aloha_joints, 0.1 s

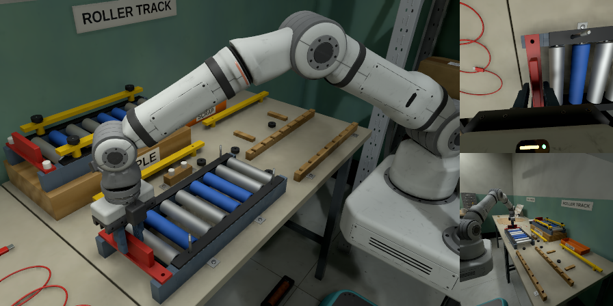R joints -57 56 64 0 60 55, 434 581 87, 0 0 -100, 5 -100 0, 28. Torso joints 539. Base. Camera -51 850 622, 55 -65 -52, -75 -66 2
[-0.999, 0.974, 1.122, -0.002, 1.046, 0.954, 0.26, 0.539, 0.000, 0.000, 0.000]

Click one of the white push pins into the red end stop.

[-0.998, 0.963, 1.119, -0.002, 1.060, 0.953, 0.26, 0.540, 0.000, 0.000, 0.001]
